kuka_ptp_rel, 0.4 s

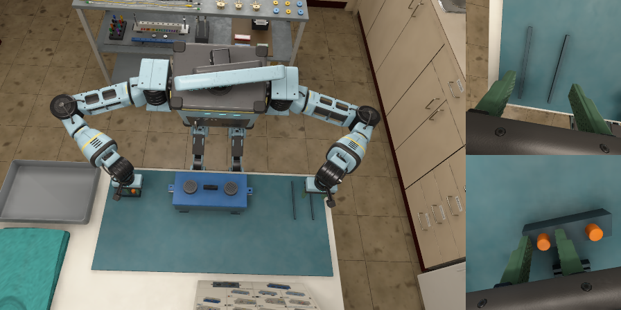R joints 108 77 -100 128 77 -77 52, 369 -350 53, 1 0 -100, 1 -100 0, 30. L joints 100 78 -69 120 91 -96 40, 405 393 166, 0 -1 -100, -2 -100 1, 68. Torso joints 419. Base. Camera 892 14 1358, -48 4 -88, -2 100 5

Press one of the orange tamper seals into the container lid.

R: PTP_REL {A1 -0.08, A2 -0.07, A3 0.05, A4 0.03, A5 -0.07, A6 -0.03, A7 0.11}
R: GRIP(7.5)
